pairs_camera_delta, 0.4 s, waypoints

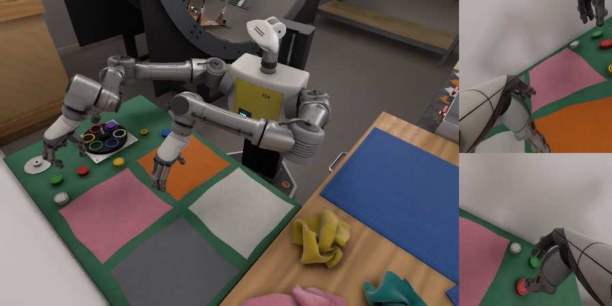R -505 17 872, -5 70 71, -80 40 -45, 50, tips 13 18 134, 26 84 135, 7 84 135, -11 44 71. L -195 62 886, -5 70 72, 50 -60 62, 104, tips 9 10 133, 25 -112 135, 7 -113 135, -11 -113 131. Base. Camera 1593, 6 -70 -71

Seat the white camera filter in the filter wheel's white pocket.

R: position x=-13 y=+42 z=-32 rotation rx=-1.4 ry=+18.0 rz=+19.2 grip=-1 thumb thumb_x=+0 thumb_y=+0 thumb_z=+0 index index_x=+0 index_y=+0 index_z=+0 middle middle_x=+0 middle_y=-1 middle_z=+0 ring ring_x=+0 ring_y=+0 ring_z=-1 | L: position x=+0 y=+0 z=+0 rotation rx=+0.0 ry=-0.1 rz=+0.1
